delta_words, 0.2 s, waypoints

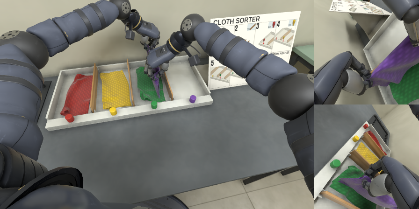R -2 398 453, -4 98 20, -98 0 -19, 0, tips 15 44 121, 20 58 125, 5 59 124, -12 53 122, -27 55 110. L -30 380 625, -5 96 29, -98 0 -19, 0, tips 13 -33 124, 21 -46 124, 5 -47 125, -13 -47 122, -28 -49 109. Base. Head 20 52. Camera 513, 0 79 62, 100 0 0

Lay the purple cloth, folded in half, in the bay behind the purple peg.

R right 6 down 2 away 1t501510496i500490497m500496498r500501500l500500500 L right 6 down 3 away 1t503484495i499510496m500506497l500500500 B500500500
